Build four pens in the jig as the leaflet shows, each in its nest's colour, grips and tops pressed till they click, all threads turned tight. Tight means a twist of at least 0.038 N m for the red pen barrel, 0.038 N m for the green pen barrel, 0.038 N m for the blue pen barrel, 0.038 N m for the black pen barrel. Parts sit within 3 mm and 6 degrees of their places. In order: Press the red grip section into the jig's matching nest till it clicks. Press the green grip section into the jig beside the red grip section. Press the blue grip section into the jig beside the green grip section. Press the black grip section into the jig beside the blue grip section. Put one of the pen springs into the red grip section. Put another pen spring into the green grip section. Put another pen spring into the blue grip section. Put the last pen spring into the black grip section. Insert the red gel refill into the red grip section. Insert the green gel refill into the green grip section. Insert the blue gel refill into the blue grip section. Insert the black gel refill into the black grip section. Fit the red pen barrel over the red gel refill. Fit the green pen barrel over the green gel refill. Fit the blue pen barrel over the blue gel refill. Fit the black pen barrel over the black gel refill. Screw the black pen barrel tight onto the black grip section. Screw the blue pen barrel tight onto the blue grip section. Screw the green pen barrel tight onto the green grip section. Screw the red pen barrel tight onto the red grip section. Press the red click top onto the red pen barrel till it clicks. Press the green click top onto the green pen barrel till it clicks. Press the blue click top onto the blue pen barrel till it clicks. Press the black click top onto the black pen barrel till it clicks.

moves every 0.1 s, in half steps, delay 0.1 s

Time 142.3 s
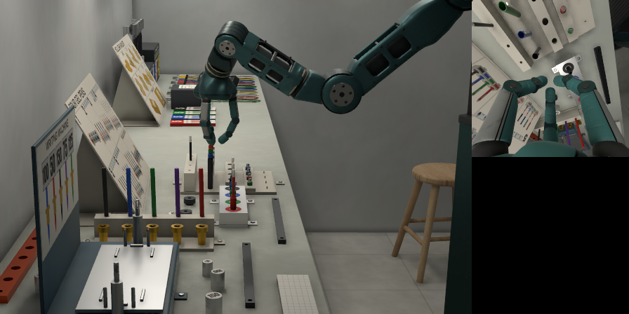C515 R487608697500600498552498415014t500485652i513508653m487507653e558578680

R453500601
R453500601504500501500
R457500592
R463502579
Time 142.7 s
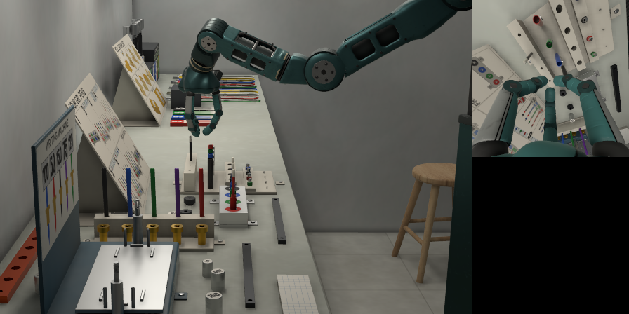C515 R476608720501600499552499415014t500485652i513508653m487507653e549564693

R474508553
R486514531
R493512511
R497508503
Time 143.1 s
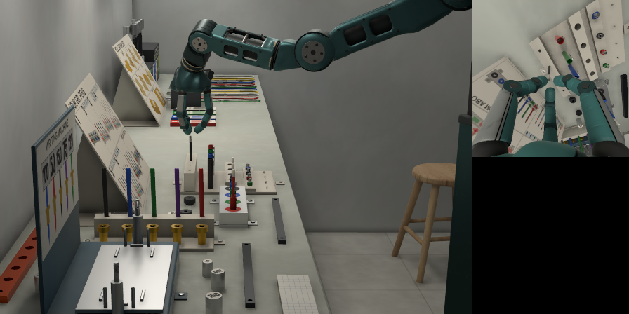C515 R473610729500600499552499415014t500485652i513508653m487507653e546557698

hold
hold
hold
R500512500
R501528498
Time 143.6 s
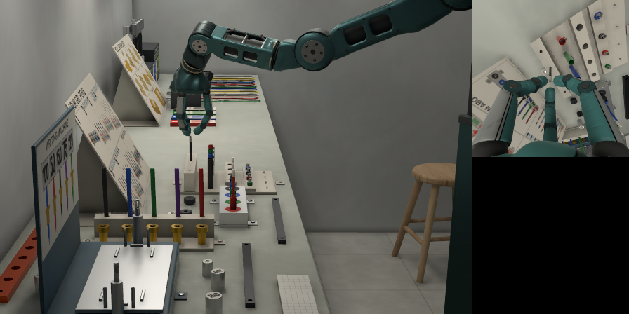C515 R473611729500600499552500415014t500485652i513508653m487507653e546557698

R501550498
R500562500
R500558500
R500540500t500503500i497498500m503499500
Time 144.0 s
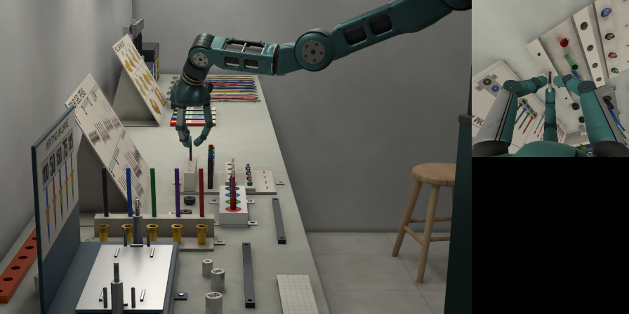C515 R473621728500600499552499415014t500485652i513508653m487507653e545556698

R500520500t500505500i495497500m504497500
R500510500m505497500
Rt500505500i495497500m505497500
Rt500505500i495497500m505497500
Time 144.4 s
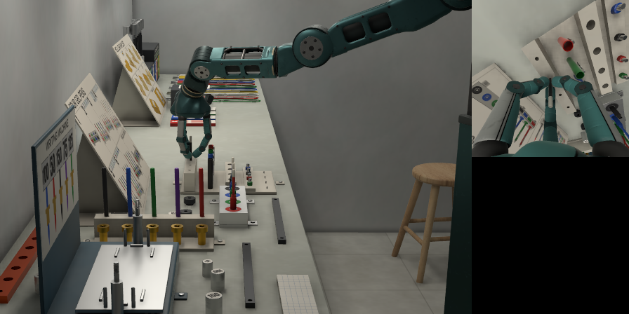C515 R473625728500600499552500415005t500489652i509505653m491505653e545554698

Rt500501499i497498498m503498498
R500504500t500504497i492496495m507496495
Rt500507495i489494492m510494492
Rm509495494
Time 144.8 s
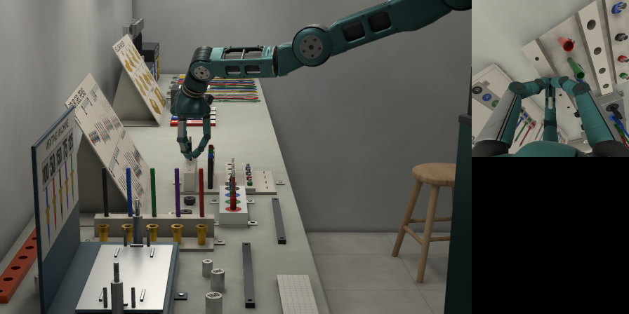C515 R473626728500600499552500415002t500490652i508505653m492505653e544554698

Ri491495494
hold
hold
R500490500
R500478500
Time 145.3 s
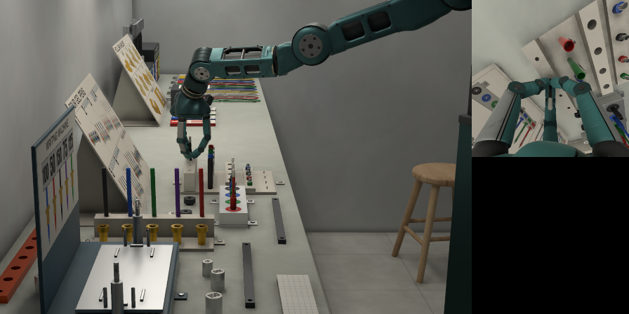C515 R473626728500600500552500415001t500491652i508504652m492504652e544554698

R500456500
R502438501
R502424499
R506424493
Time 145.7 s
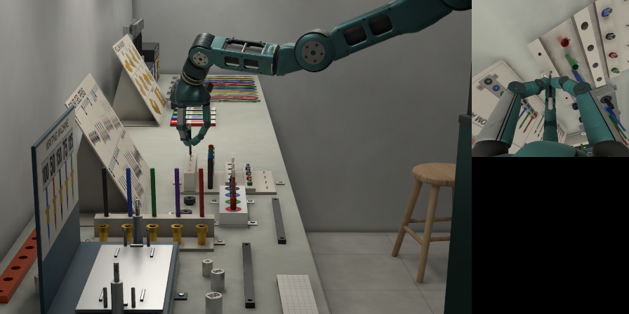C515 R473614728500600500552500415001t500491652i508504652m492504652e546558697

R514438477
R526456457
R538478434
R549492416
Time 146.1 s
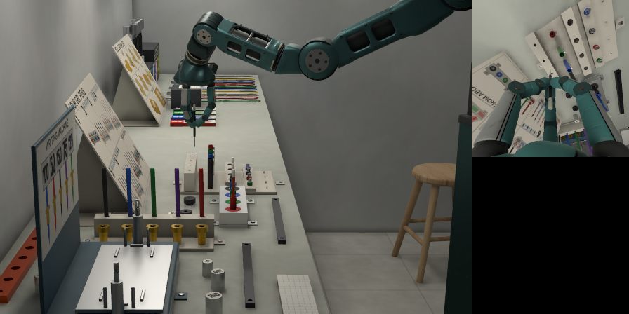C515 R477604720499600500552500415001t500491652i508504652m492504652e549565693

R556500407
R557502403
R557502403501502498500
R556502405
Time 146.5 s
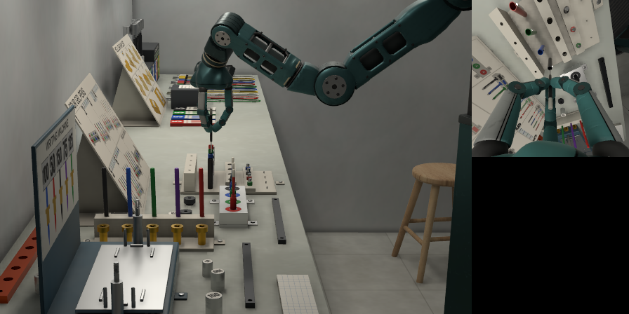C515 R489604701499600500552500415001t500491652i508504652m492504652e557577682

R550510414
R542520428
R530526450
R516524471
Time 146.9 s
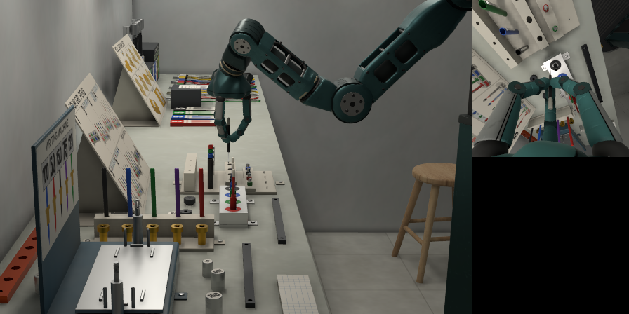C515 R498607686500600500552500414001t500491652i508504652m492504652e563583674

R507518489
R501510498
hold
hold
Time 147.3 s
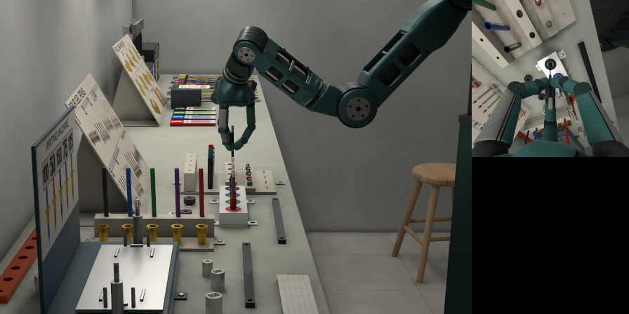C515 R498609684500600500552500414001t500491652i508504652m492504652e565584674

hold
R500504500
R500512500501500498500
R502522501
R500528500
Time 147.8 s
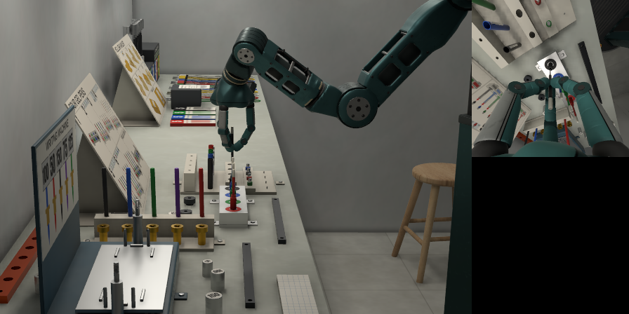C515 R498611684501600500552500414001t500491652i508504652m492504652e565585674

R500530500
R500528500
R500524500
R500518500
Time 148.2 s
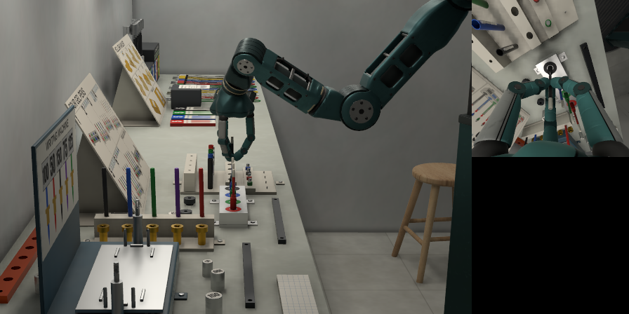C515 R498616684501600500552500414001t500491652i508504652m492504652e567586674

R500512500
R502508501
R502508501
hold
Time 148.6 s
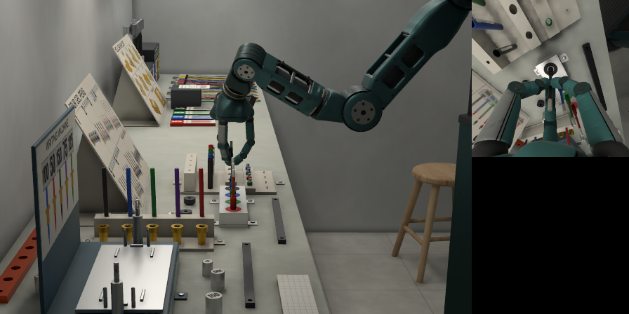C515 R498618684500600500552500414001t500491651i508504652m493504652e567586674

hold
R500496500
R502482501
R502470501
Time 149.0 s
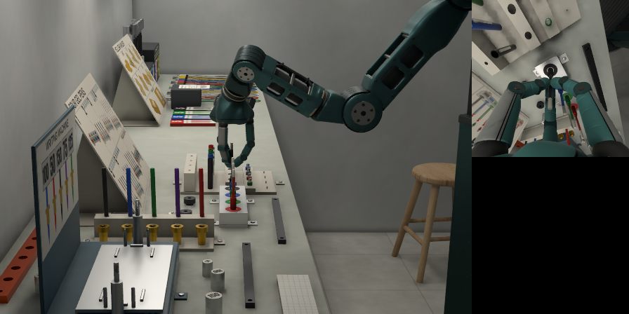C515 R498619684501600500552500414001t500491652i508504652m492504652e568587674

R500464500
R498464499
R498468499
R500478500
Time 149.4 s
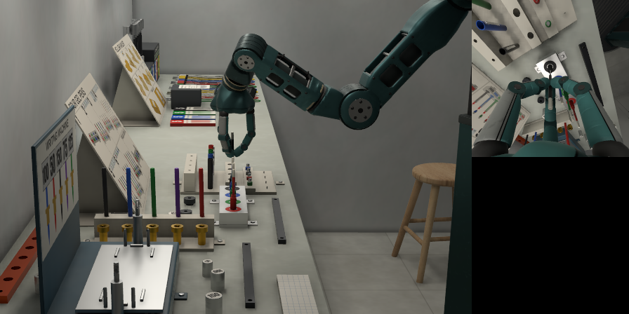C515 R498611684501600500552500414001t500491652i508504652m492504652e565584674

R500488500
hold
R502498501
hold
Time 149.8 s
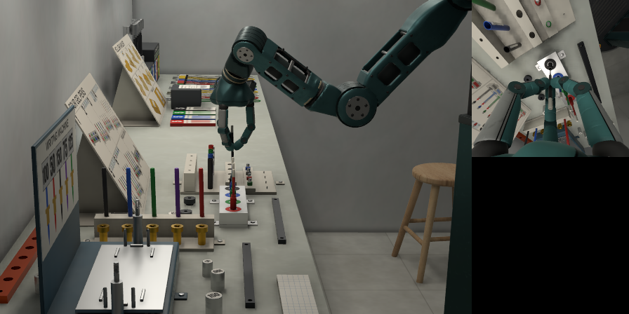C515 R499609684501600500552500414001t500491652i508504652m492504652e564584674

R500500500
hold
R500506500502498501500
R500512500504498499500
R501522498
R501528498
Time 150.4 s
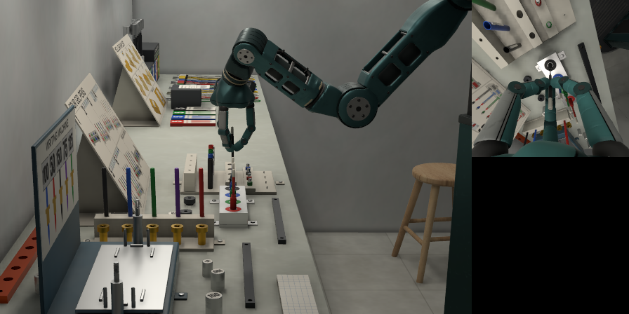C515 R498611684501600502552501415001t500491652i508504652m492504652e565584673

R502532501
R502530501
R499524502
R500516500
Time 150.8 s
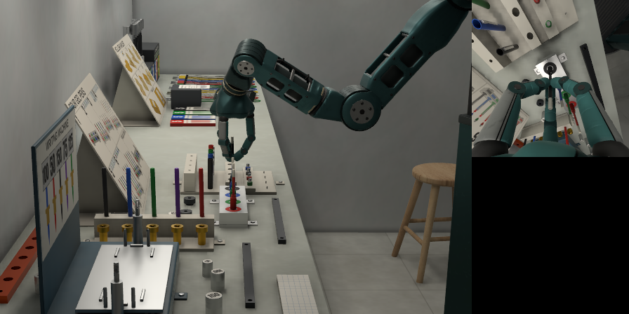C515 R499616684501600502552501415001t500491652i508504652m492504652e567586673

R500510500
R500508500
hold
hold
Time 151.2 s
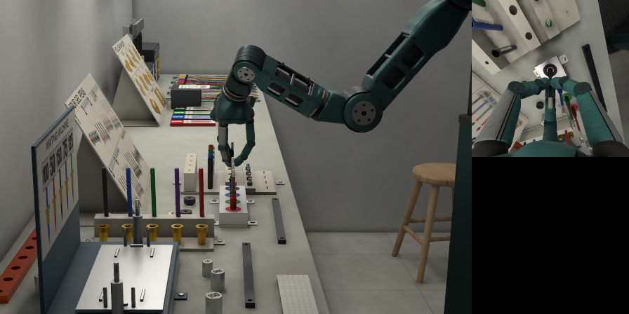C515 R498619684501600502552501415001t500491652i508504652m492504652e568587673

hold
R500506500
R500514500
R500518500
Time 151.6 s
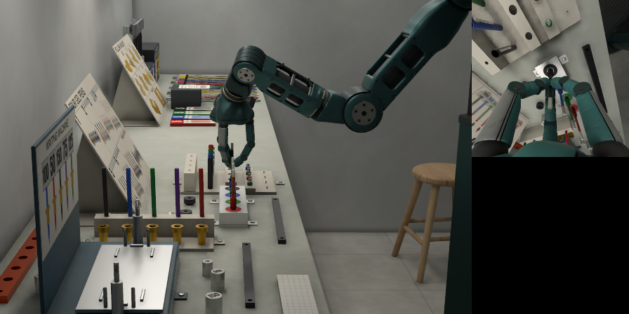C515 R498620684501600502552501415001t500491652i508504652m492504652e568587674

R500518500i492494496
R500516500i492494496
R502512501i491494495
R502512501
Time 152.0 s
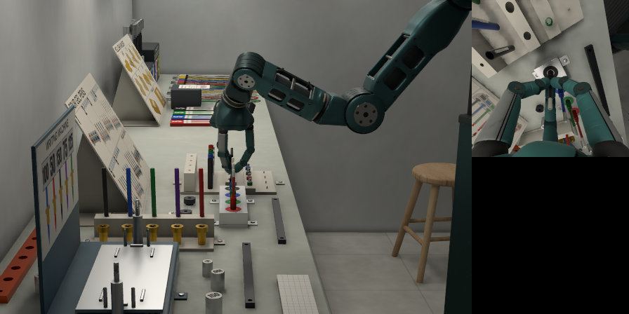C515 R498623684501600502552501415001t500491651i508504652m493504652e569587674

Ri492494495m508495496
Ri492494495
Ri492494495m508495496
R502510501i492494495m508495496
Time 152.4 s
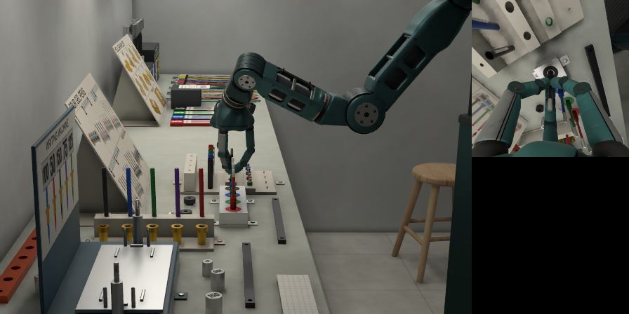C515 R498623684501600502552502415001t500491651i508504652m492504652e569587674

R501502502496500501500i492494495
R503494503491500504500i492494495m508495495
Ri492494495m508494495
R501498502i492494495m508494495
